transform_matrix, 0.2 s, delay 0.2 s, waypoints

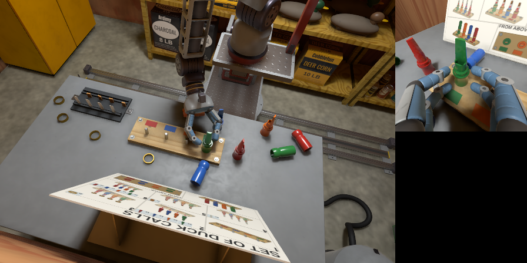R 791 -61 910, 74 45 -49, 52 -85 0, 38, tips 18 -27 146, 18 26 146, -18 26 146, -18 -27 146. Camera 1188 -26 1583, -52 -8 -85, -26 96 6
matrix: 0.421 0.519 0.744 0.791 0.258 -0.855 0.450 -0.061 0.870 0.002 -0.493 0.910; gripper: 0.038; thumb: 0.018 -0.027 0.146; index: 0.018 0.026 0.146; middle: -0.018 0.026 0.146; ring: -0.018 -0.027 0.146

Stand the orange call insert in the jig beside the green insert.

matrix: 0.431 0.508 0.746 0.789 0.256 -0.862 0.438 -0.051 0.865 0.003 -0.501 0.970; index: 0.018 0.027 0.147
